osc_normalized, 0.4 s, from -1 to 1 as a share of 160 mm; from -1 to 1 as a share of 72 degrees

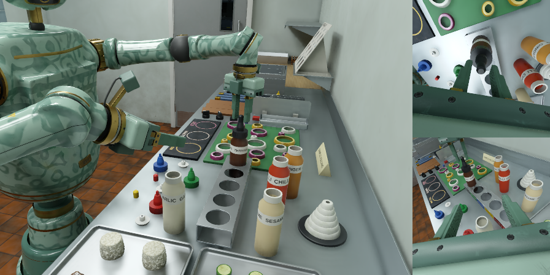R 496 -180 1145, 45 80 -41, 87 -49 0, 72. L 601 150 1089, -1 0 -100, 87 -50 -1, 32. Base. Camera 716 -713 1387, -23 89 -39, 97 26 2

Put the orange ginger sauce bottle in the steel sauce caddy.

[0.000, 0.000, 0.000, 0.000, 0.000, 0.000, -0.31, 0.001, 0.001, 0.114, 0.000, 0.000, 0.000, 0.41, 0.000, 0.000, 0.000]
